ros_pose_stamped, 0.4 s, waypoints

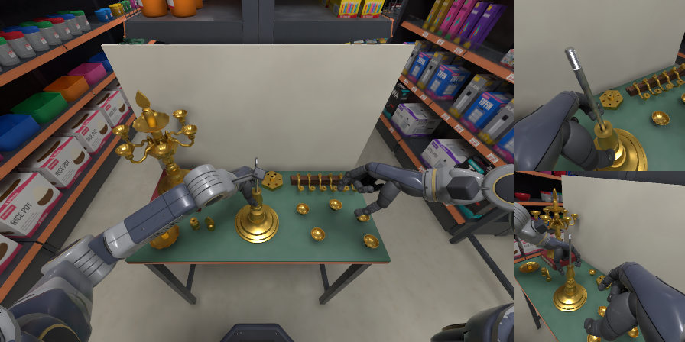R 383 -214 291, -6 53 -85, 90 39 18, 32, tips 15 14 124, 15 79 125, 6 44 74, -10 40 66, -21 39 59. L 489 5 173, 3 -39 -92, -100 0 -3, 58, tips 15 -11 124, 24 -84 126, 6 -84 125, -10 -40 66, -22 -39 59. Base. Head 0 47. Camera 113 -1 673, 68 0 -73, 0 -100 0
right_pose: {position: {x: 0.3828, y: -0.2135, z: 0.2906}, orientation: {x: -0.506, y: -0.817, z: -0.216, w: 0.171}}
right_gripper: {position: 0.0321}
right_thumb: {thumb_x: 0.0148, thumb_y: 0.0144, thumb_z: 0.1243}
right_index: {index_x: 0.0146, index_y: 0.0793, index_z: 0.1249}
right_middle: {middle_x: 0.0064, middle_y: 0.0438, middle_z: 0.0740}
right_ring: {ring_x: -0.0098, ring_y: 0.0400, ring_z: 0.0663}
right_little: {little_x: -0.0211, little_y: 0.0390, little_z: 0.0593}
left_pose: {position: {x: 0.4885, y: 0.0051, z: 0.1728}, orientation: {x: 0.689, y: -0.696, z: 0.153, w: 0.131}}
left_gripper: {position: 0.0577}
left_thumb: {thumb_x: 0.0152, thumb_y: -0.0112, thumb_z: 0.1243}
left_index: {index_x: 0.0237, index_y: -0.0839, index_z: 0.1256}
left_middle: {middle_x: 0.0060, middle_y: -0.0838, middle_z: 0.1250}
left_ring: {ring_x: -0.0100, ring_y: -0.0403, ring_z: 0.0656}
left_little: {little_x: -0.0216, little_y: -0.0386, little_z: 0.0593}
base: {forward: 0.0000, left: 0.0000, turn_left: 0.000}
head: {pan: -0.001, tilt: 0.819}

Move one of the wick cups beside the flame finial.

right_pose: {position: {x: 0.3828, y: -0.2135, z: 0.2907}, orientation: {x: -0.506, y: -0.817, z: -0.216, w: 0.171}}
right_gripper: {position: 0.0322}
right_thumb: {thumb_x: 0.0147, thumb_y: 0.0146, thumb_z: 0.1243}
right_index: {index_x: 0.0146, index_y: 0.0795, index_z: 0.1249}
right_middle: {middle_x: 0.0065, middle_y: 0.0434, middle_z: 0.0735}
right_ring: {ring_x: -0.0099, ring_y: 0.0401, ring_z: 0.0664}
right_little: {little_x: -0.0208, little_y: 0.0389, little_z: 0.0593}
left_pose: {position: {x: 0.4961, y: 0.0479, z: 0.1843}, orientation: {x: 0.686, y: -0.701, z: 0.145, w: 0.128}}
left_thumb: {thumb_x: 0.0151, thumb_y: -0.0105, thumb_z: 0.1243}
left_index: {index_x: 0.0237, index_y: -0.0836, index_z: 0.1256}
left_middle: {middle_x: 0.0060, middle_y: -0.0839, middle_z: 0.1251}
left_ring: {ring_x: -0.0100, ring_y: -0.0403, ring_z: 0.0657}
left_little: {little_x: -0.0214, little_y: -0.0392, little_z: 0.0591}
